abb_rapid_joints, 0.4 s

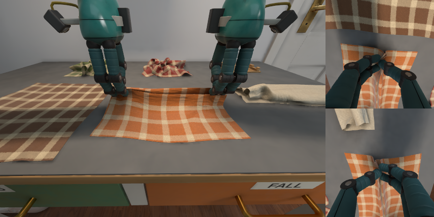R joints 89 56 -60 120 82 -95 -98, 421 -120 221, 0 0 -100, -100 0 0, 0, tips 0 -5 141, 12 6 144, -12 6 144. L joints 100 55 -74 119 -94 86 86, 418 94 221, 1 0 -100, 100 0 1, 0, tips 0 6 145, 12 -6 147, -12 -5 147. Torso joints 406. Base. Head 0 35. Camera 187 0 329, 82 0 -57, 0 -100 0
T_ROB_R: MoveAbsJ [88.7,56.1,-60.4,119.8,82.4,-95.2,-98.3], vmax, fine, tool0;
T_ROB_R: g_MoveTo 0.0;
T_ROB_R: Set_thumb [0.0,-4.5,141.3];
T_ROB_R: Set_index [11.5,5.8,144.2];
T_ROB_R: Set_middle [-11.5,6.2,144.4];
T_ROB_L: MoveAbsJ [100.3,55.3,-73.8,118.9,-93.9,86.2,86.0], vmax, fine, tool0;
T_ROB_L: g_MoveTo 0.0;
T_ROB_L: Set_thumb [0.0,5.5,145.4];
T_ROB_L: Set_index [11.5,-6.1,147.0];
T_ROB_L: Set_middle [-11.5,-5.3,147.3];
Set_torso [406.4];
Set_base [0.0,0.0,0.0];
Set_head [0.1,34.9];

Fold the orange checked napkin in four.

T_ROB_R: MoveAbsJ [92.5,57.0,-57.4,120.0,87.8,-98.5,-97.5], vmax, fine, tool0;
T_ROB_R: Set_thumb [0.0,10.7,132.5];
T_ROB_R: Set_index [11.5,-7.7,137.3];
T_ROB_R: Set_middle [-11.5,-7.4,138.2];
T_ROB_L: MoveAbsJ [103.8,56.5,-70.7,119.0,-88.6,89.4,85.8], vmax, fine, tool0;
T_ROB_L: Set_thumb [0.0,-19.4,130.1];
T_ROB_L: Set_index [11.5,14.8,135.8];
T_ROB_L: Set_middle [-11.5,16.2,135.7];
Set_base [0.0,-0.2,0.0];
